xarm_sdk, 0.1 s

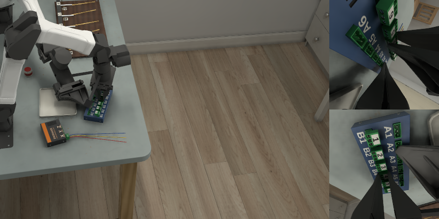R 407 -259 45, 7 24 -97, -94 35 2, 14. L 363 -278 36, 30 -83 -46, 23 -41 88, 0. Camera 279 -1362 1248, 21 63 -75, 97 -22 9
right.set_servo_cartesian([407.1, -258.6, 44.8, 178.8, 14.4, -110.7])
right.set_gripper_position(158)
left.set_servo_cartesian([363.1, -277.6, 36.3, 117.7, 3.8, 21.7])
left.set_gripper_position(0)

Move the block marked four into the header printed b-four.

right.set_servo_cartesian([407.2, -258.6, 44.8, 178.8, 14.3, -110.6])
right.set_gripper_position(328)
left.set_servo_cartesian([363.1, -277.6, 36.3, 117.6, 3.8, 21.8])
